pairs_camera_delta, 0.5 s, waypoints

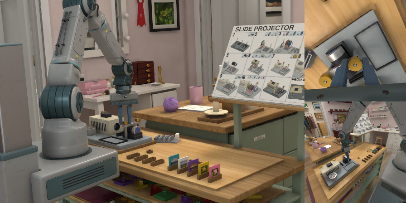R -113 82 1872, 5 98 17, -96 9 -25, 25. Base. Camera 505, -5 -98 -17

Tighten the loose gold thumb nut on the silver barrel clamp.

position x=+0 y=+1 z=+0 rotation rx=-0.8 ry=-12.8 rz=-2.2 grip=-25 | base forward=+0 left=+0 turn_left=+0.0
